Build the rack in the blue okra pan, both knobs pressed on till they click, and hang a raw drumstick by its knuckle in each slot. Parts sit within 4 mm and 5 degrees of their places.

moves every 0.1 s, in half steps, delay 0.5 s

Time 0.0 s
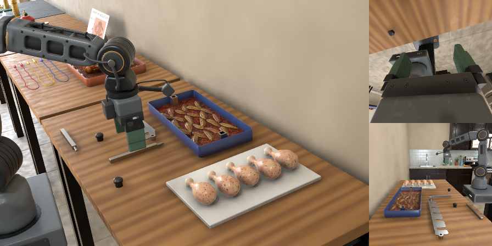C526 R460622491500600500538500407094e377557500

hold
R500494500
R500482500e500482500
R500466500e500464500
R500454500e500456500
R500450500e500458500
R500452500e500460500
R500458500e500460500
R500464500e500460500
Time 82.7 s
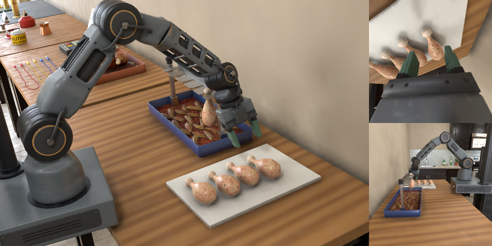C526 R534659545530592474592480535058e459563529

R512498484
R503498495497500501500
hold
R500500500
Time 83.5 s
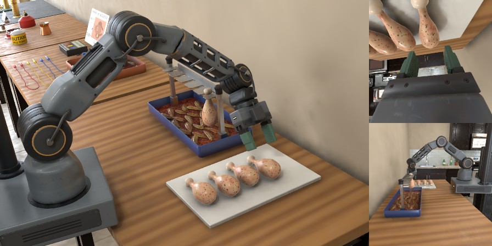C526 R541658536527583451588500548058e465570531

R516536472500502500500
R520554463
R520562463
R512558475
R505546491
R500526500
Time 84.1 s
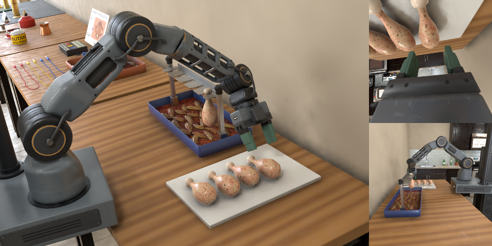C526 R542660535527583451588500548058e465571530

hold
hold
hold
R500500500500500500496
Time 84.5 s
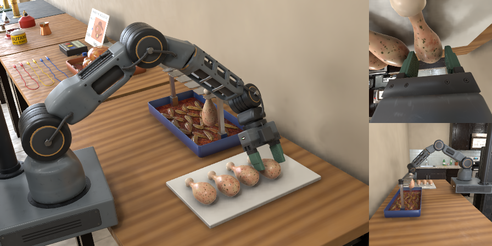C526 R546672528526583450588500547058e471578529

hold
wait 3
R500500500500500500496
hold
R500500500500500500496
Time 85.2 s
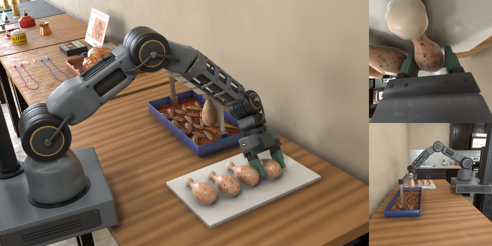C526 R546675528526583450588500547058e472580529

hold
R500500500500500500496
R500486500
R500460500500500500506
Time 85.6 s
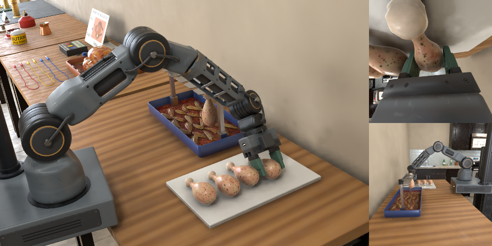C526 R546675528526583450588500547052e472580529

R496444502506504497500
R490444508518510492500
R485456514528514488500
R478468517532514489500
R473478521534516490500
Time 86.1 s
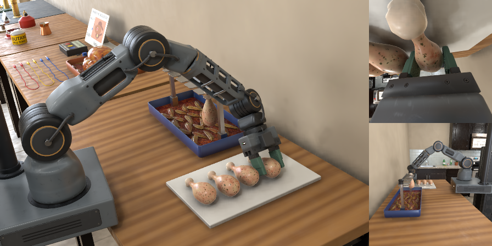C526 R546673528526583450588500547050e472580529

R471484525533518491500
R469486526533518491500
R468488527533518491500
R467490529533518491500
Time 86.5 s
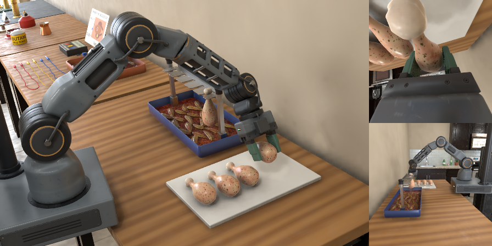C526 R543663530529588461591488539049e466570526

R466492531532518493500
R464492530532520493500
R463492532532520493500
R462494533532520493500
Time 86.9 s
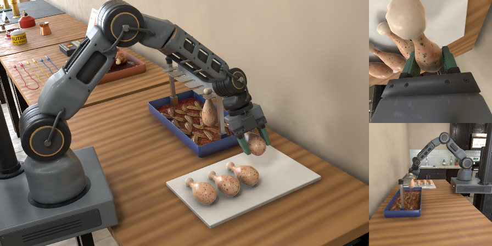C526 R536659536532593482594471520049e458560522

R462494533532520493500
R461496535531522495500
R460496537531522495500
R459496538531522495500
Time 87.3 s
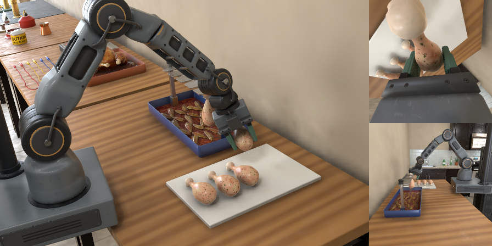C526 R529658542536593498593464500049e453555521

R457498537531522495500
R455500541531522495500
R456500544531522495500
R454500547531524495500
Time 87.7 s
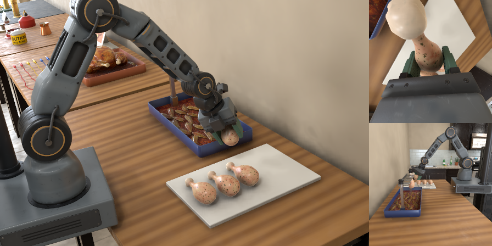C526 R521657550542590513589462476049e447551520

R451500552529524494500
R452500553529522494500
R451502555529522494500
R450504557530522492500
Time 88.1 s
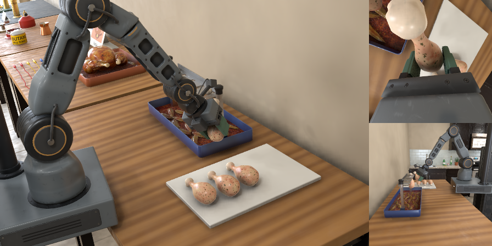C526 R512656558549583526582467453049e442548521

R448504560528522491500
R451504564529522489500
R454504566529522487500
R458506563527520486500
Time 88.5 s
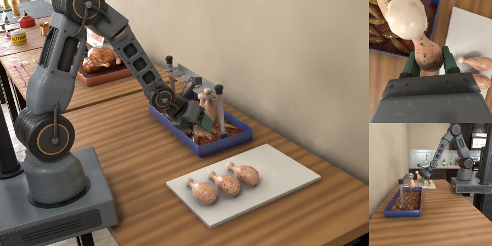C526 R500657571559573535568477431049e437548527

R462506561527518486500
R470504559524514486500
R477504551518508490500
R484504535510502494500
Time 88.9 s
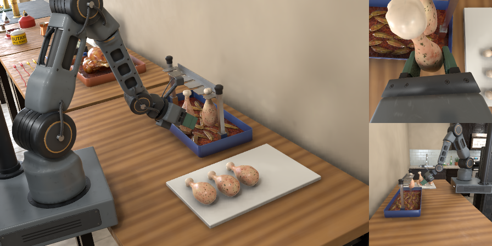C526 R491657583570561538555488418049e434550535

R494500515504500498500
hold
hold
hold
